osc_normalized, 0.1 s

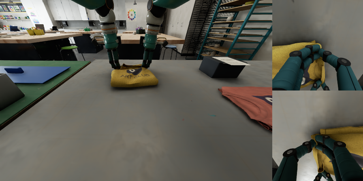R 671 -47 29, 9 13 -99, -99 -3 -10, 0, tips 0 -11 144, 12 2 146, -12 1 146. L 652 100 32, 8 -7 -99, 100 1 8, 0, tips 0 9 145, 12 -2 146, -12 0 146. Base. Head 0 35. Camera 192 0 197, 82 0 -57, 0 -100 0

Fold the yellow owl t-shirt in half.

[0.018, 0.002, -0.003, 0.001, -0.027, 0.001, 1.00, 0.000, 0.000, 0.000, 0.000, 0.000, 0.000, 0.000, 0.000, 0.000, 0.019, 0.005, -0.005, -0.001, -0.042, 0.000, 1.00, 0.000, 0.000, 0.000, 0.000, 0.000, 0.000, 0.000, 0.000, 0.000, 0.000, 0.000, 0.000, 0.000, 0.000]
